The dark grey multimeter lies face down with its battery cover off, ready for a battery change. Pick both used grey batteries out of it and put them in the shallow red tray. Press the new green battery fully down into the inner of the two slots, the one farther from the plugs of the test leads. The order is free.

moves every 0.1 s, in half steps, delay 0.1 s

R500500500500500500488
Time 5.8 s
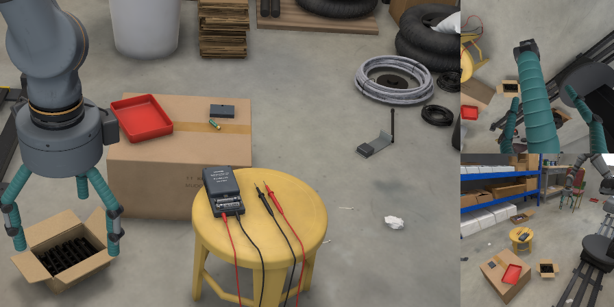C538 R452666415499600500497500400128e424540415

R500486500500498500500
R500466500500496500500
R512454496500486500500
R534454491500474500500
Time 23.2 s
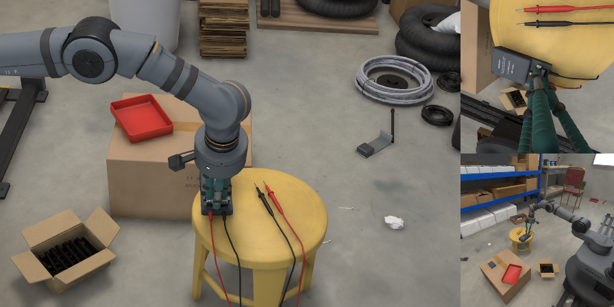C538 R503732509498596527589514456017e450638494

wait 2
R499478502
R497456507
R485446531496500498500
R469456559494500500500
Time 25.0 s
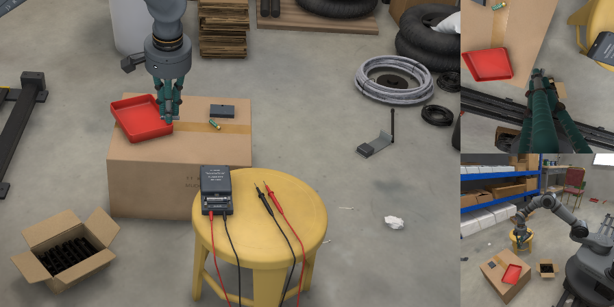C538 R473719568499599512589506455017e431610538

R452504593496500500500
R453508591494500500500
R453520591494500500500
R456534585494500500500
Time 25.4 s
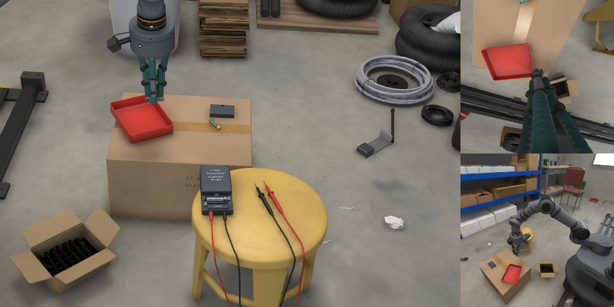C538 R461721590499600507589504455017e423612557

R464556571496500498500
R471574559496500498500
R481584540496500498500
R490582524496500498500
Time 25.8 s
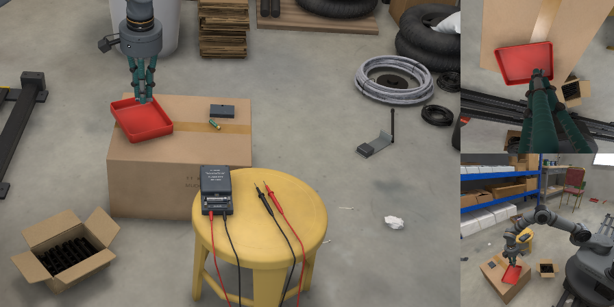C538 R455734602499600503589502455017e421621568

R497566507496500498500
R499548502
R503524499
R503508499
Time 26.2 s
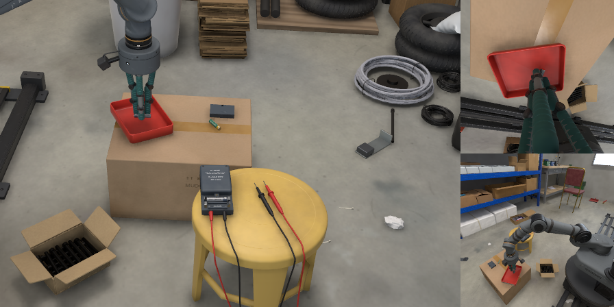C538 R454747604500600500589500455017e422632574

hold
hold
R500500500
R500504500
R500508500
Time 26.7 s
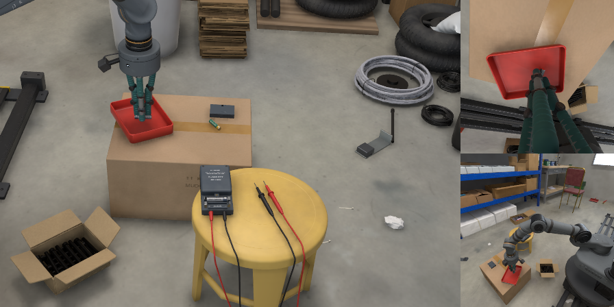C538 R454747604500600501589500455017e422633574

R500512500
R500512500
R500512500
R500510500
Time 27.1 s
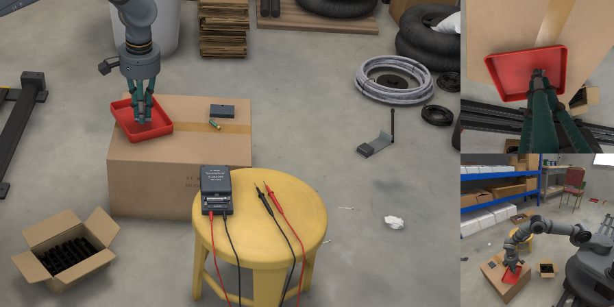C538 R454750604500600501589500455017e423635574

R500510500
R502510501
R500512500
R500512500
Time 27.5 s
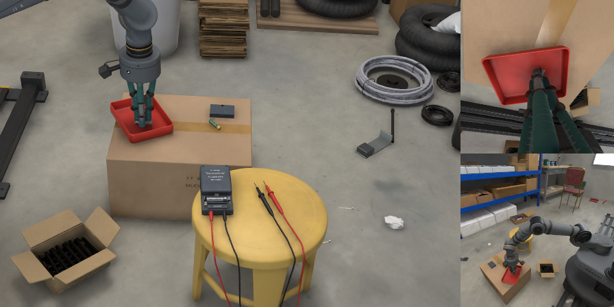C538 R454752604500600501589500455017e423637574

R500512500
R500510500
R500500500
hold
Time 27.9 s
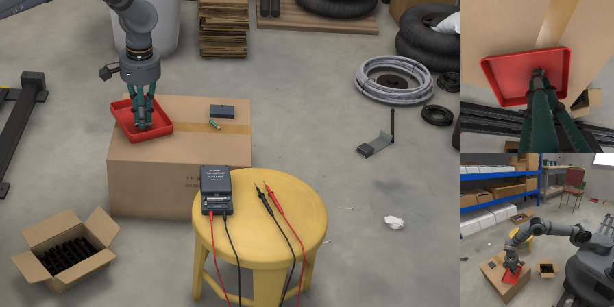C538 R454753604500600501589500455017e423638575

hold
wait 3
R500500500500500500513
hold
hold
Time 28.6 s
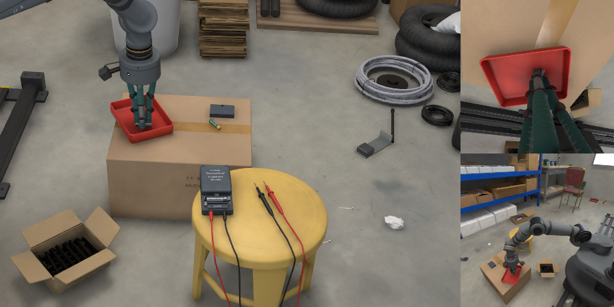C538 R454753604500600501589500455019e423638574

hold
hold
hold
R500474500498500499540
R501446498498500499540
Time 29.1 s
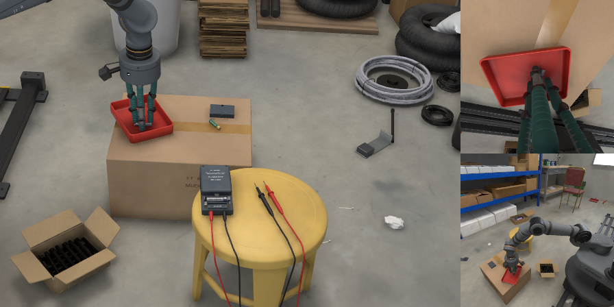C538 R454753604500600501589500455030e423638574

R503422493500500500540
R510410480499500502540
R523406462499500502540
R532416444499500502539
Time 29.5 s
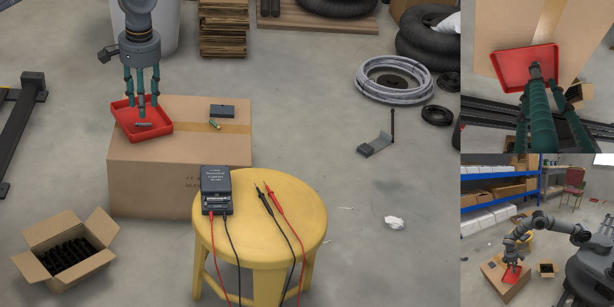C538 R456735601501600500589500455058e422622569

R543438423
R550460411
R554482403
R556492402
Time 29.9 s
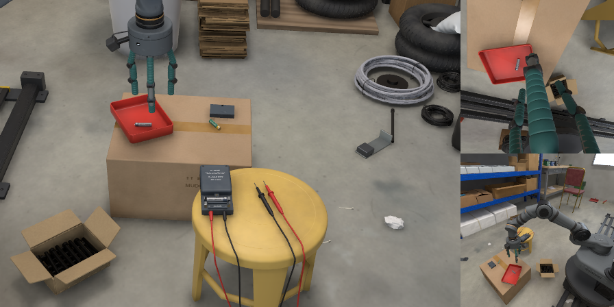C538 R464724587500600501589500455089e425616558

R556498402498500499500
R556500402498500499500
R555500404
R556500402
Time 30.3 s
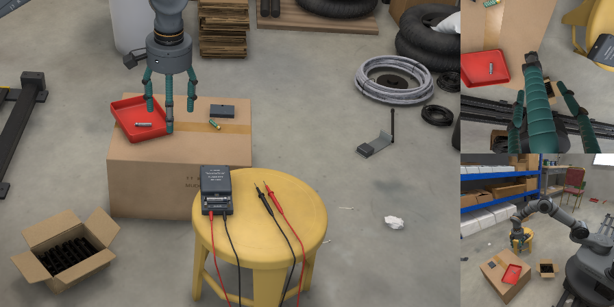C538 R476723566500600500589500455092e432615545

R554500401
R556502402
R556502402498500499500
R555504404
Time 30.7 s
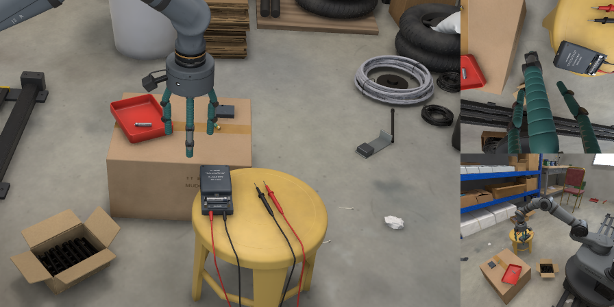C538 R488723545500600500589500455093e439619531

R553510409
R547516418
R533526442
R520530467
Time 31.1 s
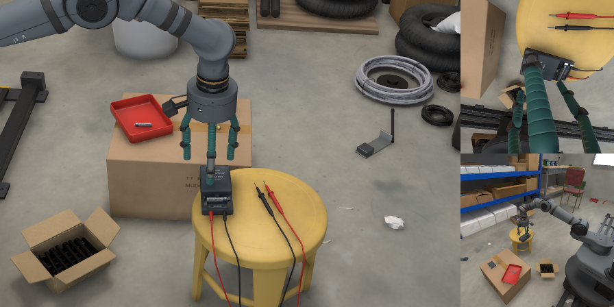C538 R499725525499600500589501455092e446628518

R508522490
hold
hold
hold
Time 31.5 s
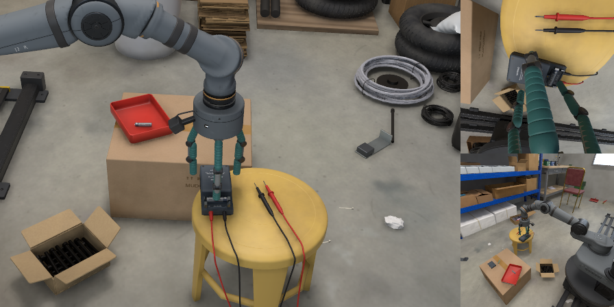C538 R502729521500600500589500455093e448632515

R502508501500498500500
R504516500
R503520499500498500500
R502518501
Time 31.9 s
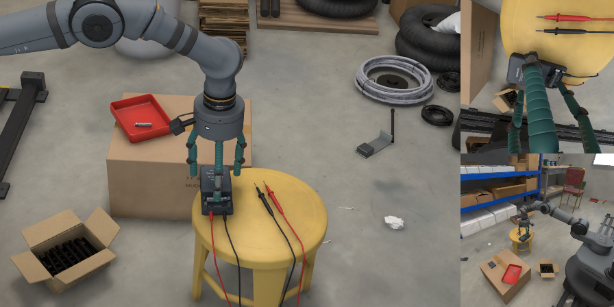C538 R502731521500600500590500456092e448634516

R500514500
R502508501
R500504504
R501504509
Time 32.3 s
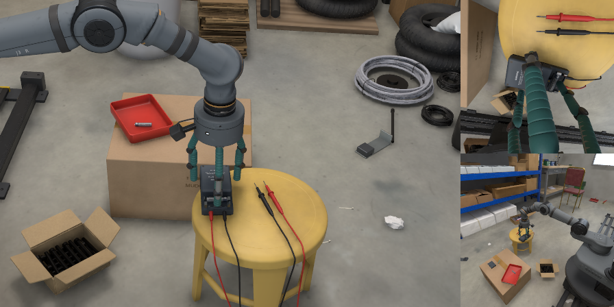C538 R502734521500600500590500456093e449636516

R499502513
R498502514
R499502513
R500502511
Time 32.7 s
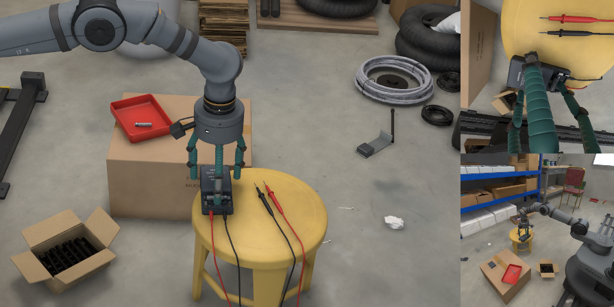C538 R502734523500600499590500456093e449636517

hold
hold
hold
hold
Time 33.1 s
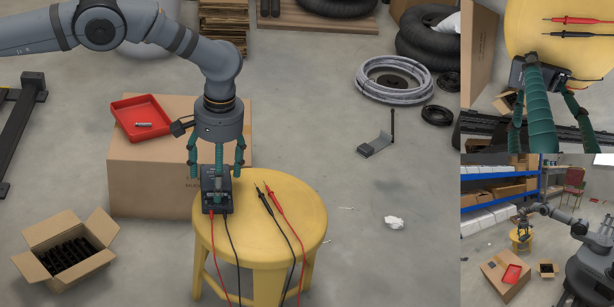C538 R502734524500600499590500456093e449636518

R500502504
R500502506
hold
hold
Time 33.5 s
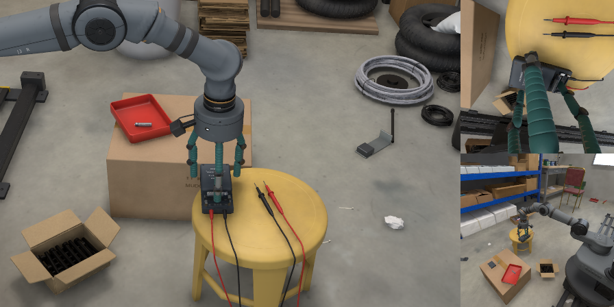C538 R502734524500600499590500456093e449636518

hold
R499500497
R500496494
R501484492
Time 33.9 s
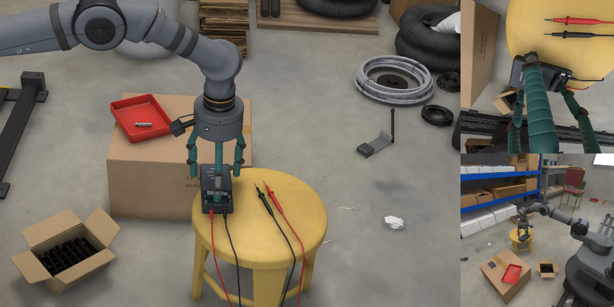C538 R502734524500600499590500456092e449636518

R502472490503500499460
R502474486511500500460
R502486479519500501460
R503494473523500503460
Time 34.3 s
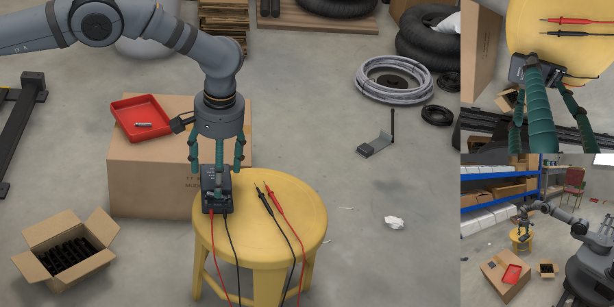C538 R503729521500600507590503456081e448633512

R501494477523500503460
R501494477523500501461
R501492477523500501500
R502494475523500501500
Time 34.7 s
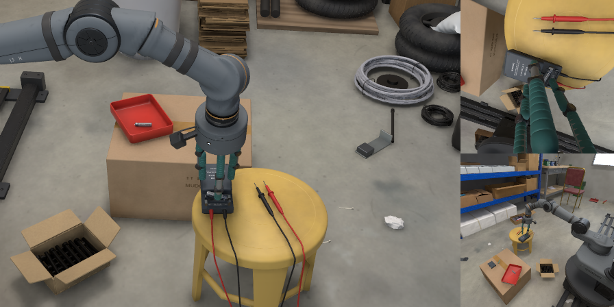C538 R503728517498598521590511457050e449634504

R502496479521500502500
R500508489513500501500
R499518502
R500516506
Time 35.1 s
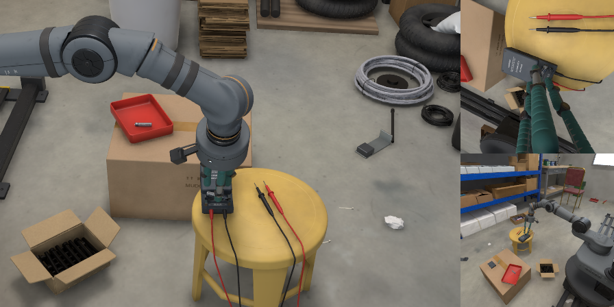C538 R503728513498594533590517459034e450638494

hold
hold
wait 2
R499500502
R499502502502500501500
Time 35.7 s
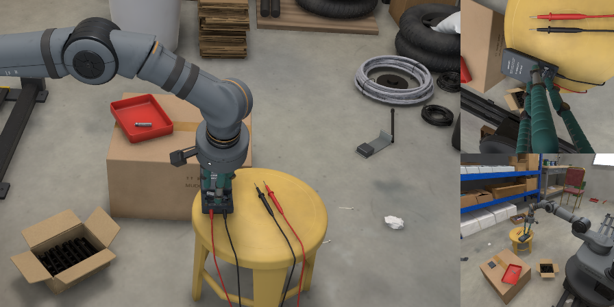C538 R503729514498594533590516459034e450639495

R498504504
R499506502
R499506502
R501508503
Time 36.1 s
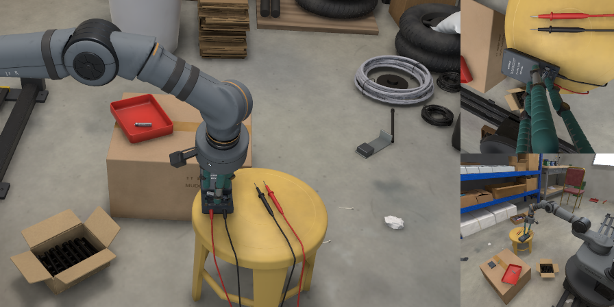C538 R503730514497594534590517459034e450639495

R501506503
R500500500
hold
hold
hold
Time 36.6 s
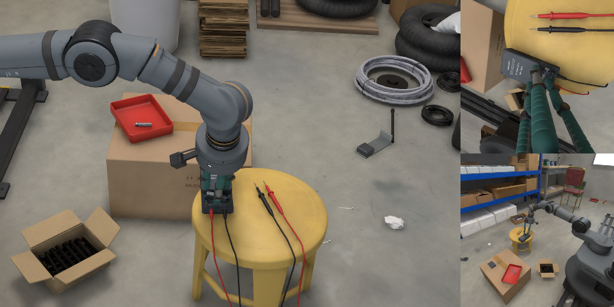C538 R503731514497594534590517459034e450640495

hold
hold
R501502503
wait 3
R499502502500500500490
R499502502500500500490
R499504502500500500490
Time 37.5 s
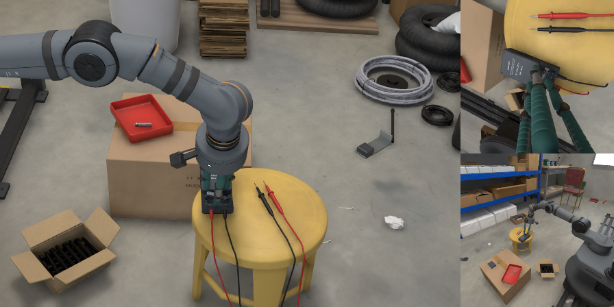C538 R503731515497594533590517459031e450640495

R502502501500500500482
hold
hold
hold
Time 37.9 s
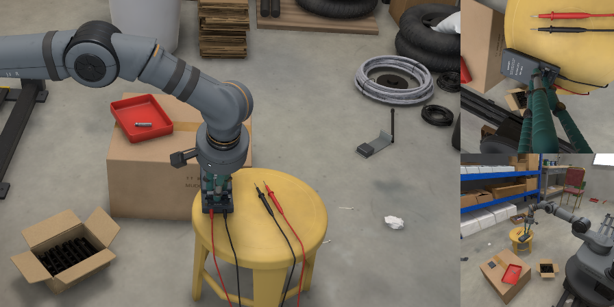C538 R503731515497594533590517459018e450641495

hold
hold
hold
R500482500498502499500
R498462499496506500500
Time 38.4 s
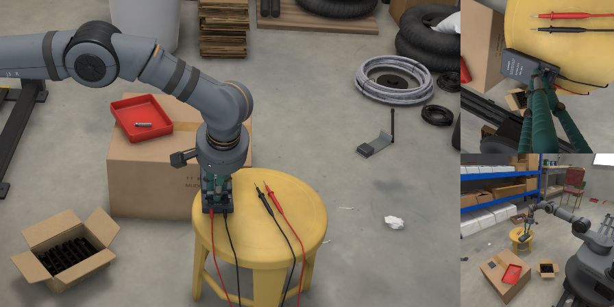C538 R503731515497594533590517459017e450641495

R487454501490514504500
R475460503482522506500
R458468506478526506500
R447476508476526505500
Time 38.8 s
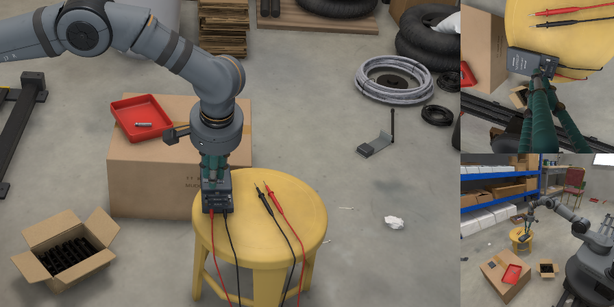C538 R500722515499597525583514447017e447628499

R442486508476526505500
R444492509478528506500
R451498508477528503500
R461500505478526502500
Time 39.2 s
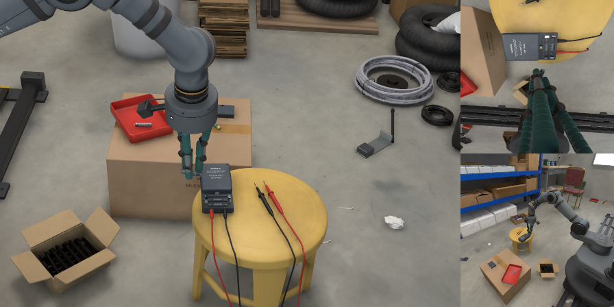C538 R488719517500600508570506429017e439613508

R477500503487516501500
R491500501
hold
hold
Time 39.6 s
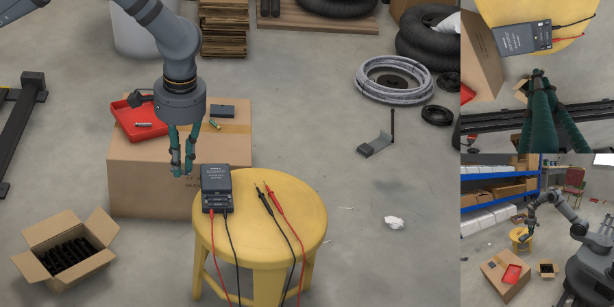C538 R484719517500600500563500422017e436609514

hold
B500505500
B499515500
B499527500
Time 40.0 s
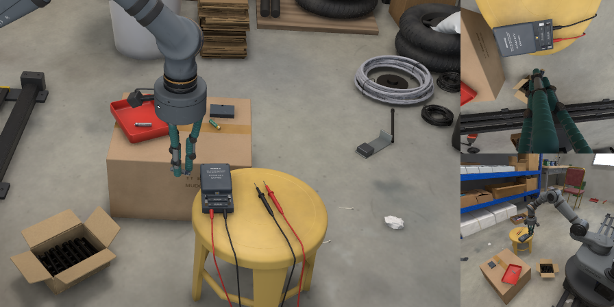C538 R484719518500600500563500422017e436609515

B500537500
B499545500
B498553500
B499559500
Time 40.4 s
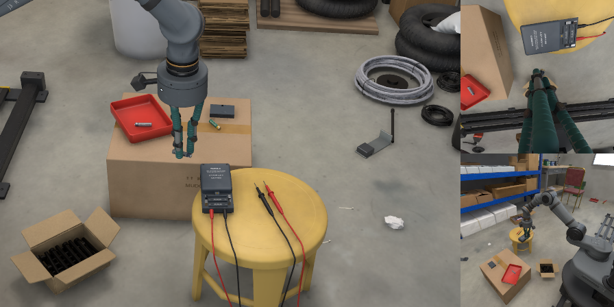C538 R484719536500600500563500422017e436609530

B499563501
B499566501
B499568500
B498567500
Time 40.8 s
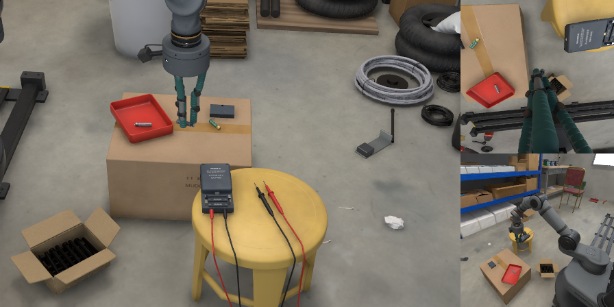C538 R484719564500600500563500423017e437609557

B499564500
B499560500
B499554500
B499547500
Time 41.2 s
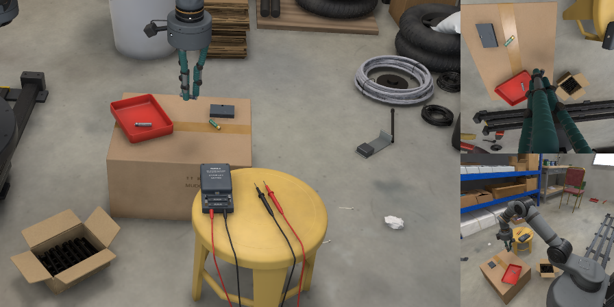C538 R484719591500600500563500423017e437609585

R500502500 B499539500
B500529500
B500518500
B499508500
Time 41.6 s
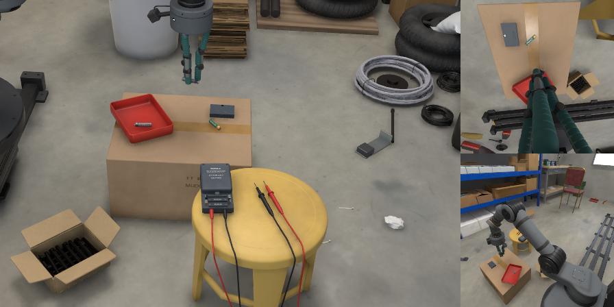C538 R485719607500600500563500422017e437609603

hold
hold
hold
hold
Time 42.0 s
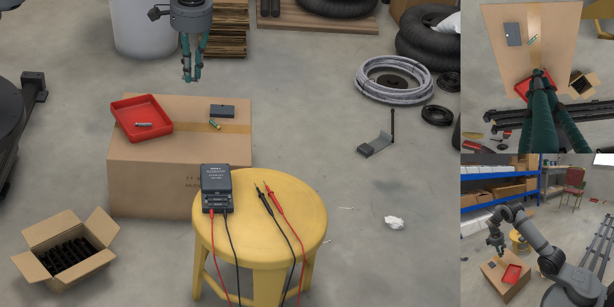C538 R484719607500600500563500422017e437609605

R470512505500504500500
R439524511500508500500
R419532518500510500500
R410538519499510502500
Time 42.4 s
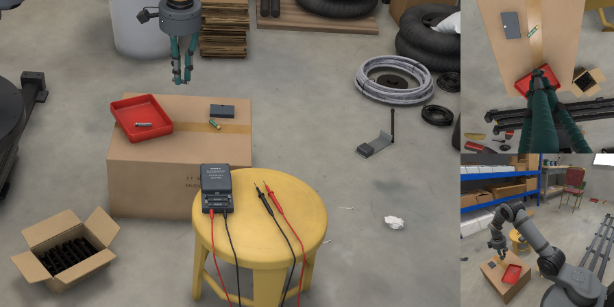C538 R476722609501600500560500420017e435606606

R405548519499508502500
R410556519499508502500
R425562514499510502500
R441566512502510501500
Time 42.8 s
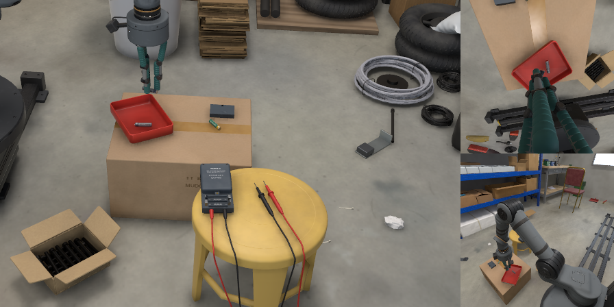C538 R456733613500600500555499416017e432604611

R465562507502508501500
R484548502
R496526500500502500500
hold
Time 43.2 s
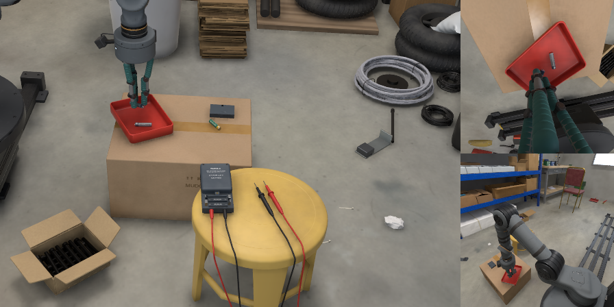C538 R449745614500600500550500414017e438612613

R500500500
hold
R501504503
R500520506
R497536507499500502500
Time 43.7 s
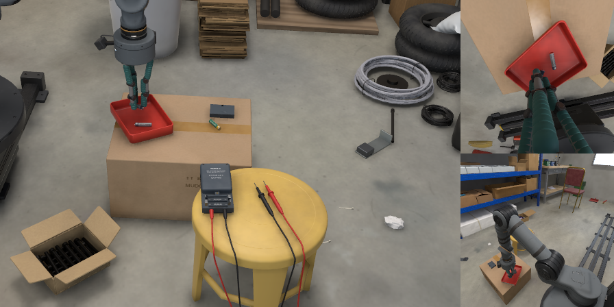C538 R450746614500600500550500413017e438614613

R498536506
R501526503
R500514500
Re488506504
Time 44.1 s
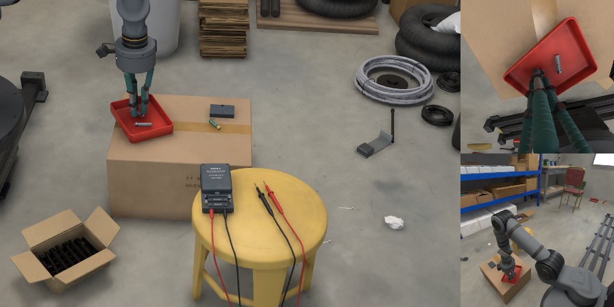C538 R449753616499600500550500413017e442620615

hold
hold
hold
R500500500
